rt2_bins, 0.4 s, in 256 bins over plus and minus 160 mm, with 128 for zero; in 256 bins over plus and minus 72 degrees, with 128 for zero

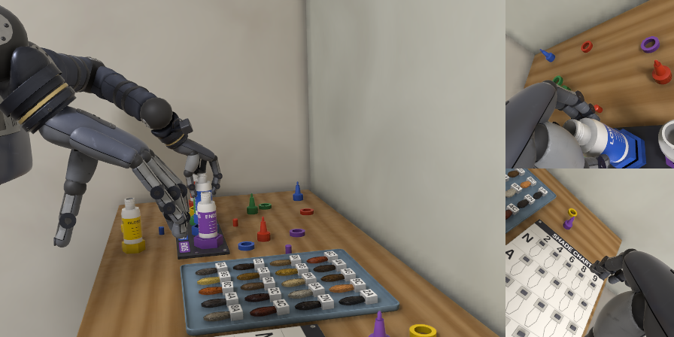R 406 -315 237, 0 0 -100, 96 30 0, 96, tips 15 -12 123, 21 106 124, 4 106 125, -13 107 122, -28 104 102. L 393 406 116, 0 0 -100, -78 -63 1, 34, tips 15 -20 124, 24 -69 125, 6 -69 125, -10 -42 56, -22 -41 51. Base. Camera 573 -849 395, -5 98 -18, 100 4 -5

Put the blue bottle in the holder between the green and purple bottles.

0 128 128 128 128 128 128 0 128 128 128 128 128 128 128 128 128 128 128 128 128 128 128 128 128 120 128 128 128 204 128 128 128 128 128 128 128 128 128 128 128 128 128 128 128 128 128 128
